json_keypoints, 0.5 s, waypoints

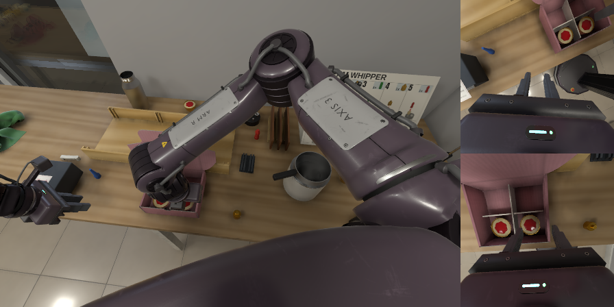R 396 31 960, 23 -10 -97, -40 -92 0, 60. L 435 305 1032, 22 -31 -93, -81 -58 0, 27. Base. Head -18 56. Camera 123 -17 1568, 53 -18 -83, -31 -95 0
{"right": {"points": [368.8, 42.2, 1076.0, 411.9, 67.1, 959.7, 379.8, -6.1, 959.6]}, "left": {"points": [408.6, 342.0, 1143.4, 415.6, 291.6, 1032.2, 453.8, 318.9, 1032.1]}, "base": [0.0, 0.0, 0.000], "head": [-0.315, 0.979]}

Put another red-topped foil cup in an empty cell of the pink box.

{"right": {"points": [358.0, -83.0, 1132.3, 401.9, -56.1, 1016.1, 368.3, -133.0, 1015.8]}, "left": {"points": [408.4, 340.4, 1143.9, 415.6, 290.2, 1032.6, 453.8, 317.6, 1032.6]}, "base": [0.2, 0.1, 0.000]}
